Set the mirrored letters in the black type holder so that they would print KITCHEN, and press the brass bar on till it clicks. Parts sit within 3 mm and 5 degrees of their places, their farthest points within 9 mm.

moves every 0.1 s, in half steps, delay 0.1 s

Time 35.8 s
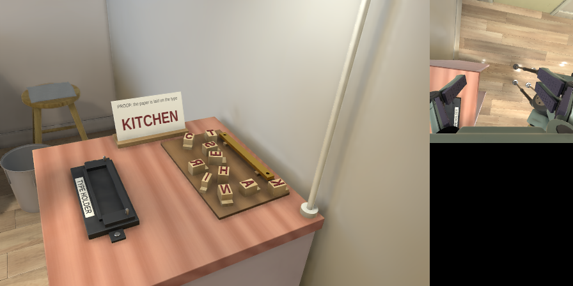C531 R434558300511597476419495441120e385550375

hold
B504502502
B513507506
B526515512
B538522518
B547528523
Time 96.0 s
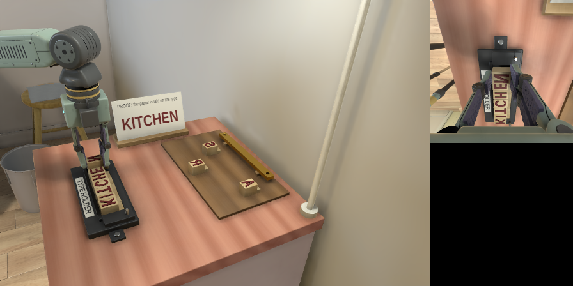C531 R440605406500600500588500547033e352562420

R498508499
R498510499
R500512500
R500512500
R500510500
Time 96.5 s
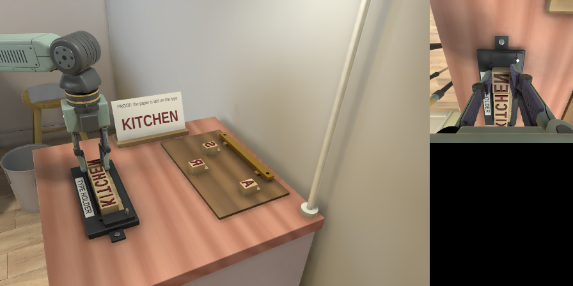C531 R440608405500600500588500547033e351563420

R500506500
hold
hold
R500502500500500500510
R500502500500500500509
hold
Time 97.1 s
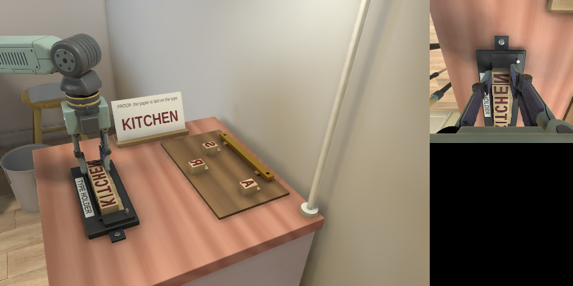C531 R440609405500600500588500547037e351563420

hold
R500494500
R502480501
R512462504
R536446512e548478513
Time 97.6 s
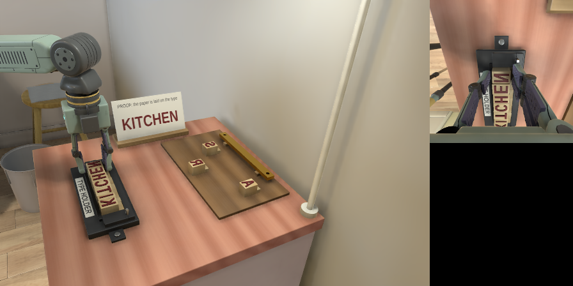C531 R440606406500600500588500547042e352561420

R565444520e579488531
R588464525500498500500e599494538
R604484531500498500489e608488529
R610496533e605484520
R611500532e604488514
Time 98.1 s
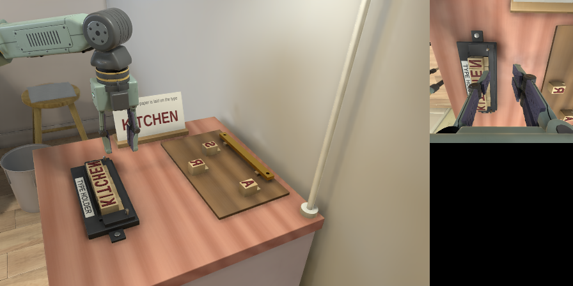C531 R457596411500600500588500548041e371559426

R612502533503498500500e605492510
R614502534
R611502534501498498500
R610502533
R611502534
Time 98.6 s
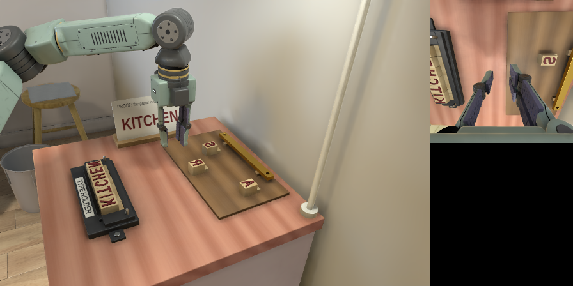C531 R488596420499600499587501549031e404557428

R610502533501498498500
R610502533
R610508533
R605518532
R591530527
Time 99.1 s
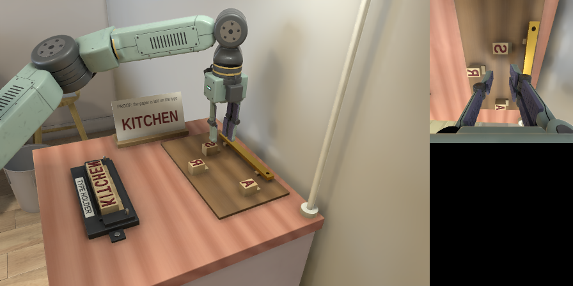C531 R514596427499600499587502550031e427559422

R557538517
R526536509504498498500
R508522506
R502508504501500498500
hold
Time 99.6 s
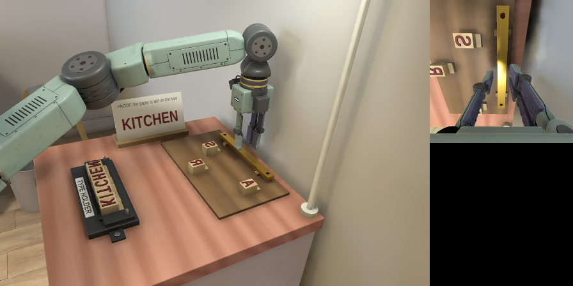C531 R527604431499600500586500550031e441564417

hold
R500504500
R500510500
R500518500
R500522500
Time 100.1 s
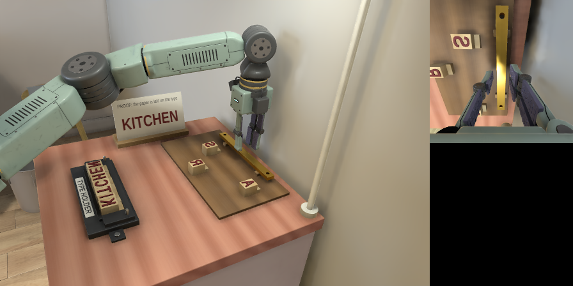C531 R527605432500600500587500550031e440564417

R500520500
R500514500
R500508500
hold
hold
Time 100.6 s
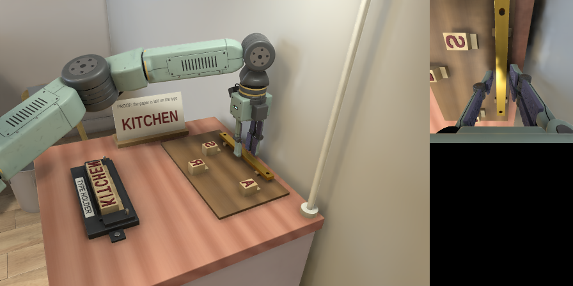C531 R527609431500600500587500550031e439566418

R500500500500500500469
hold
hold
hold
hold
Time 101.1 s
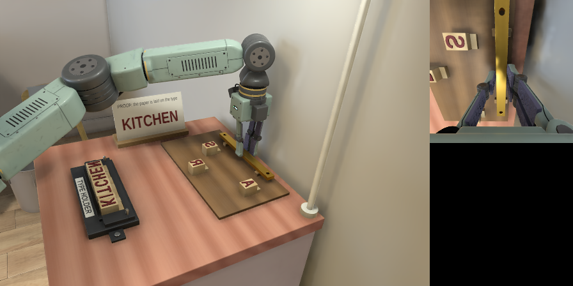C531 R527609431500600500587500550020e439566418

hold
hold
hold
R500494500
R500482500
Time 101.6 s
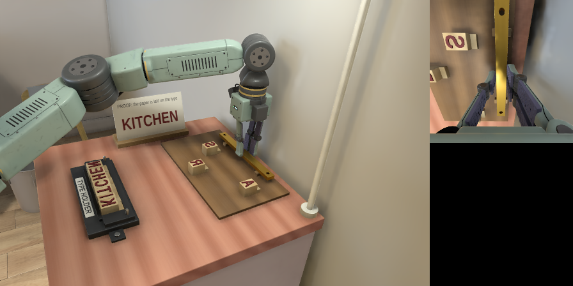C531 R527609431500600500587500550020e439566418

R494462498
R486440492
R467432484
R444440471499500502500
R426462463498500503500
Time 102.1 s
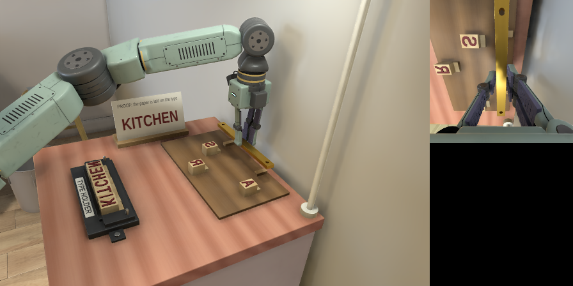C531 R524599430500600500587500550020e437561417

R419482458495502506500e430488528
R416494456496502509500
R414498455495502511500
R412498455494502508500
R412498455494502508500
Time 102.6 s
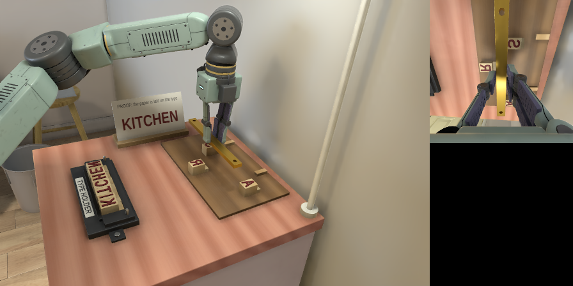C531 R504594419495600498587505549020e419556424

R413500456494500508500
R413500453495500511500
R413498453495502511500
R414498455494502508500e441500506
R414500455494502508500e439504505
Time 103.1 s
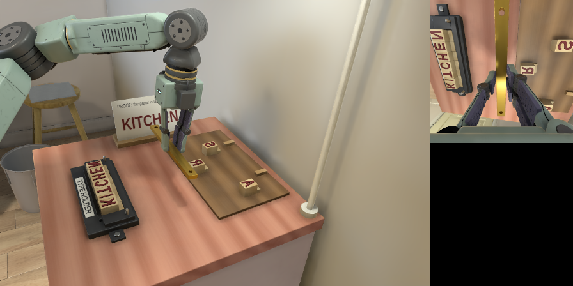C531 R479594407488599494587513548020e398553427

R413502453494502508500e439502502
R416508456494502508500e440502501
R424520459495500506500e442508502
R439530468e453514503
R464534481498500503500
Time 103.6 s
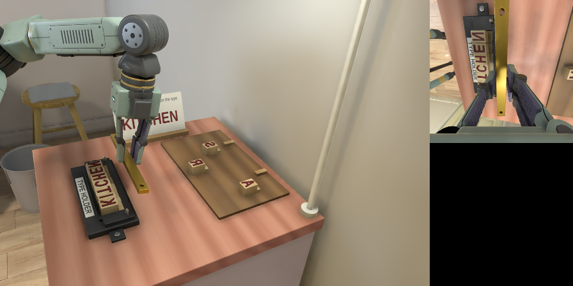C531 R458597396483598491586519547020e383555427

R486528492
hold
hold
hold
R500506500
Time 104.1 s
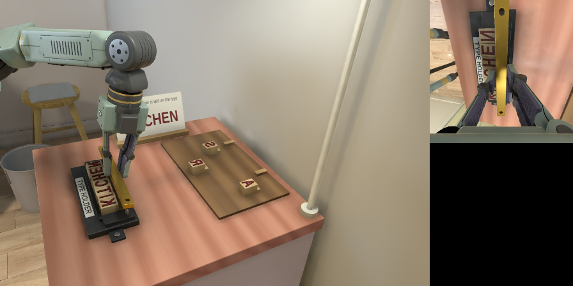C531 R455601394482598490586521546020e382557428

R502512501
R500514503
R502512501
R500510500
R500508500
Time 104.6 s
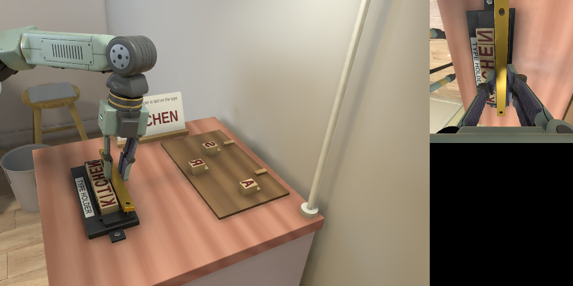C531 R455604394482598490586521546020e381558428

R500504500
hold
hold
R500500500500500500510
R500500500500500500506
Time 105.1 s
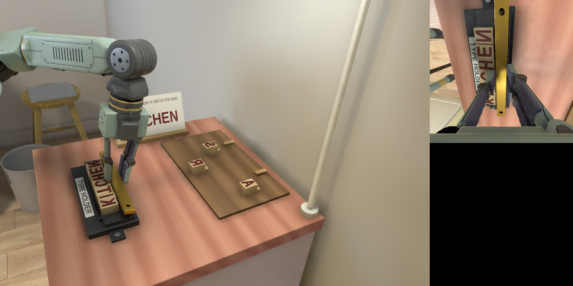C531 R455605394482598490586521546020e381558428

hold
hold
R500500500501500498500
R500498500504500495500
R500496500506500492474
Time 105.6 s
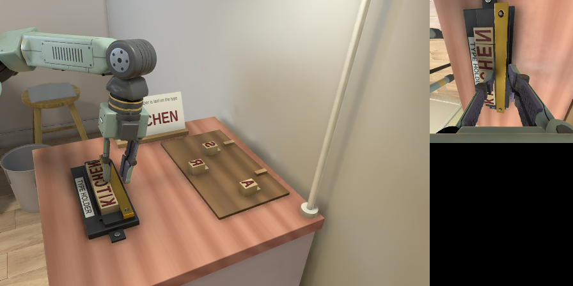C531 R455605394482598491586520546026e381558428

R500496500508500486500
R500496500509500482500
R500496500510500480500
R500496500509500484500
R498498499505500489500
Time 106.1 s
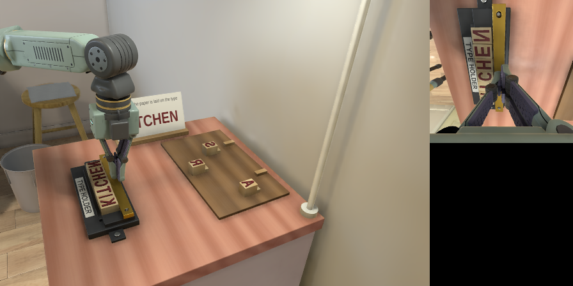C531 R455604394496600498588504547000e375558427

R498498499502500494500
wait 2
R500500500500500500500
hold
R500504500
R500514500
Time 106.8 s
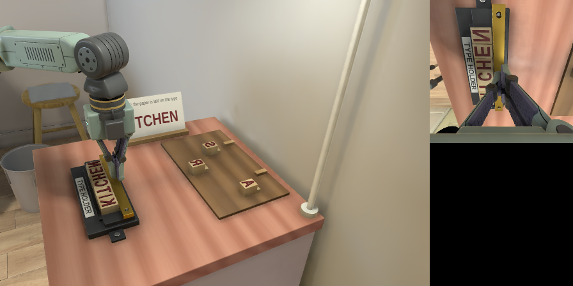C531 R455604394500600500588500547000e372559427

R500518500
R500518500
R500514500
R500514500
R500516500
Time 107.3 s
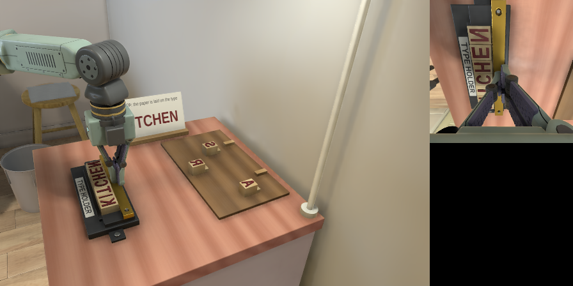C531 R455607394500600500588500547000e372560427

R500522500e501514506
R500524500
hold
hold
R500512500
R500500500
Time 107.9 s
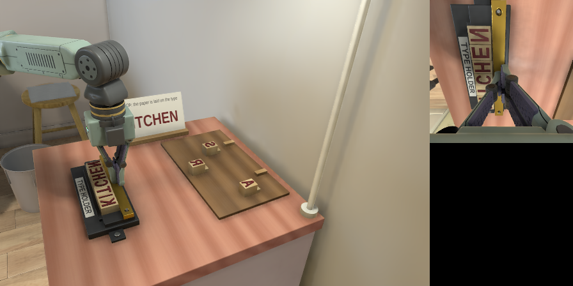C531 R455607394500600500588500547000e372561428

R499478502
R498454503502500497540
R497432508515500486540
R498424513528500476540e473486485
R497426518535500469540e467496488
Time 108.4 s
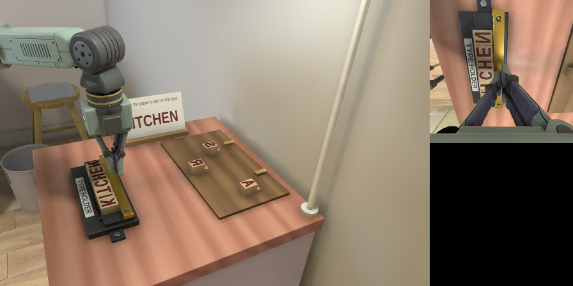C531 R455597395506600507588491547006e369557425

R495436521536500467540e458500486
R492440524538498466540e450500481
R491440526538500466540
R492442528538500466534
R490442530538500466500
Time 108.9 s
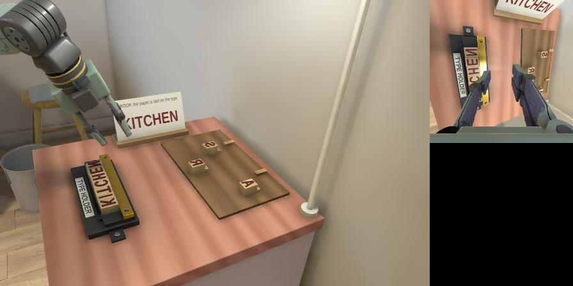C531 R453582400532588535581455539045e359557421

R489440532535500466500
R488442531532500469500
R489452525523500479500
R494466518512500491500
R497482510
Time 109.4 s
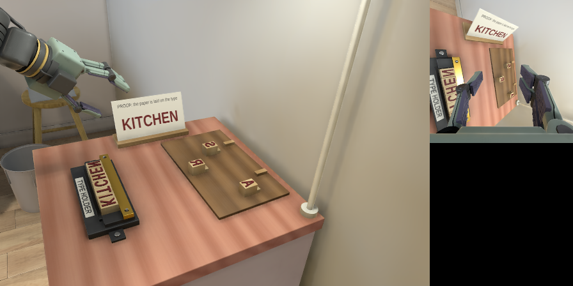C531 R450567408553563557564426522070e348563418

hold
hold
hold
hold
hold
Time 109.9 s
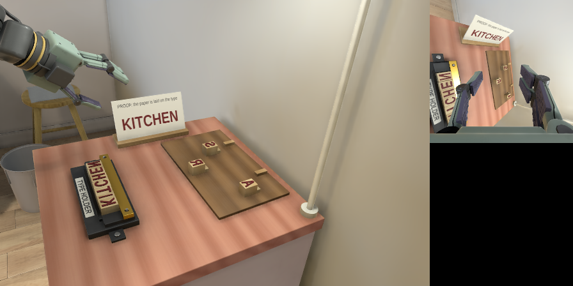C531 R450565409553562558564426520070e347563418

hold
hold
hold
hold
hold
